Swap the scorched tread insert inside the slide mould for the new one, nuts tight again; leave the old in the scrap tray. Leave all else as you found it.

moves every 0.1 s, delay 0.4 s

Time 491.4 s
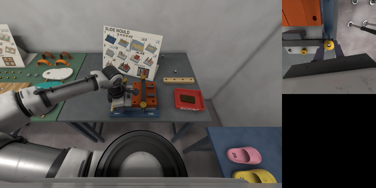C555 R475633316500600500519500402031e413553253 E500554

R500500499499559500500
R500500499499559501500
R500500499499559501500e498506500
R500500499499559501500
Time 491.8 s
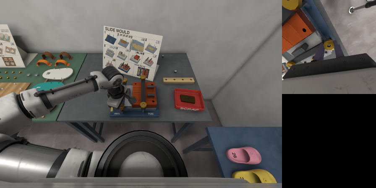C555 R475633316500600500448500415031e412555252 E500554

R500500499499559501500e499504501
R500500499499559501500
R500500499499559501500e499501501
R499500499500558502500
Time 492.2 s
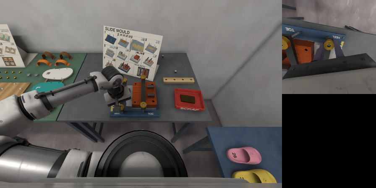C555 R475633316501600500401501483031e412558252 E500554

R499500499500559502500
R499500499500559502500e500502501
R499500499500559501500
R499500499500559501500e500501500
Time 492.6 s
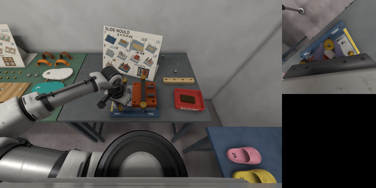C555 R475633316501600500422501562031e411560252 E500554

R499500499500559501500
R499500499500559501500
R499500500500559501500e500502501
R499500500500559501500
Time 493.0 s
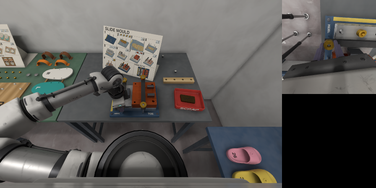C555 R475633316501600500484500599031e411561252 E500554

R499500500500558501500e500501501
R499500500500558501500
R499500500500559501500e499500499
R499500500501559501500
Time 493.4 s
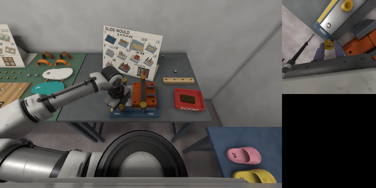C555 R475633316501600500571500570031e411564252 E500554

R499500500501559501500e500502499
R500500500500555501512
R500500500500536501500
hold
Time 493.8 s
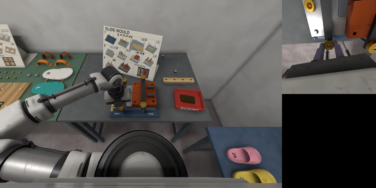C555 R475633316501600500600499494031e410565252 E500554

hold
hold
hold
R500500500500496500500
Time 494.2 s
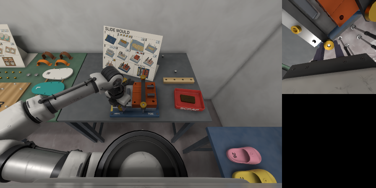C555 R475633316501600500583499444035e410566252 E500554

R500500500500476500500e500496500
R500500500501454500500
R500500500501442500500e501494500
R500500500500440500500
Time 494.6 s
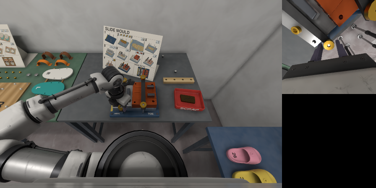C555 R475633316500600500584500446043e410566252 E500554

R500500500500439500500
R500500500501439500500e500497499
R500500500501439500500
R500500500501439499500e501495499
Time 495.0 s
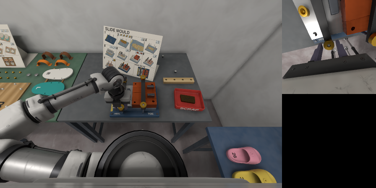C555 R475633316500600500599500517043e411564252 E500554

R500500500500439499500
R500500500500440500500e501494502
R500500500500440500500
R500500500500439500500e500495500
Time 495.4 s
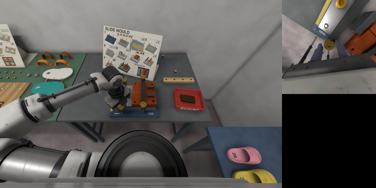C555 R475633316500600500550500587043e411563252 E500554

R500500500501439500500
R500500500501439500500e501494500
R500500500500439499500
R500499500500439499500e501494500
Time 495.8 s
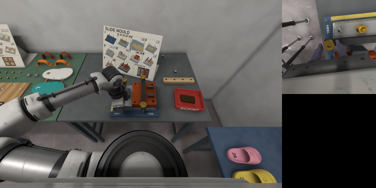C555 R475633316500600500466500594043e411561252 E500554

R500499500500440500500
R500500500500444500460e501494501
R500501500500463500460
R500500500500485500460
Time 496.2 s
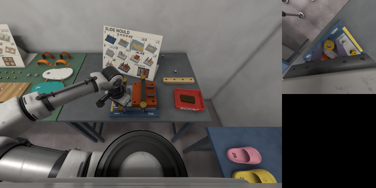C555 R475633316500600500406500534043e411559252 E500554

R500500500
R499500500500500500469
hold
hold
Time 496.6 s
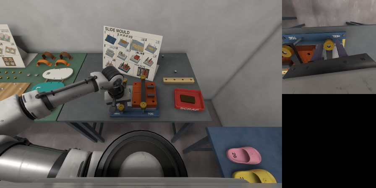C555 R475633316500600500402500481031e412558253 E500554

hold
R500500500500523500500
R500500500500545500500e499504499
R500500500500555500500
R500500500500555500500e499502498
R500500500500555500500
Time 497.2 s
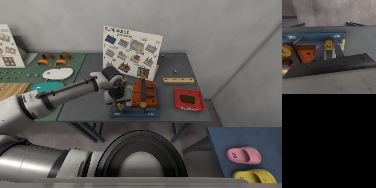C555 R475633316500600500400500491031e411558253 E500554

R500500500500555501500
R500500500500556501500e499504500
R500500500500556501500
R500500500500556501500
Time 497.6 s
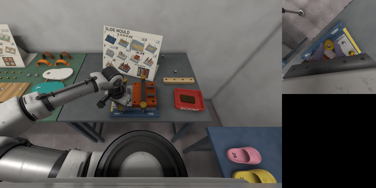C555 R475633316500600500424500565031e411560252 E500554

R500500500500555501500e500502501
R500500500500555501500
R500500499500556501500
R500500499500556501500e500502500
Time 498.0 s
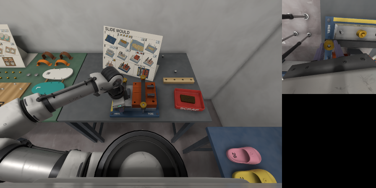C555 R475633316501600500493500600031e411563252 E500554

R500500499500556501500
R500500499500556501500e501501502
R500500499500556501500
R500500499500555501500e501501502
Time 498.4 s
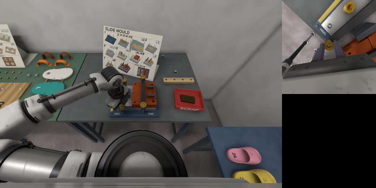C555 R475633316501600500566499575031e411564252 E500554

R500500499500552501500
R500500499500534501500
R499500499500514501500
hold
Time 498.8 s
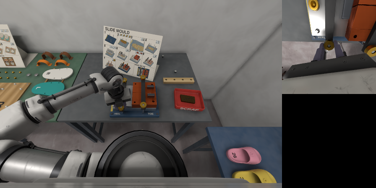C555 R475633316501600500600499505031e411565252 E500554

hold
R500500499500502501514
hold
hold
